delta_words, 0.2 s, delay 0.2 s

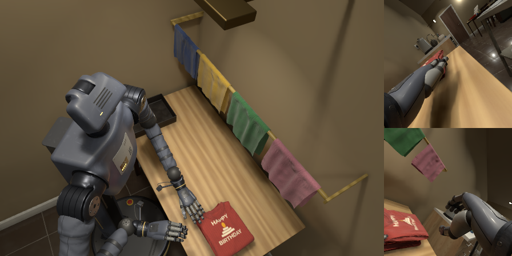R 3 1217 352, 81 58 -8, 57 -82 -6, 47, tips 15 16 124, 21 78 125, 4 78 125, -12 79 122, -28 81 109. L 45 1453 517, 23 89 -38, -47 45 76, 30, tips 56 -104 74, 27 -144 97, 4 -154 102, -18 -145 97, -39 -121 88. Base. Camera 2248, 3 81 59, 100 -4 0

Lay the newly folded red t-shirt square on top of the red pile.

R right 0 close 1t500500500i500499500m500500500r500500500l500500500 L left 1 up 7 tipaway 0 close 1t500500500i500500500m500501501r500500500l500498497
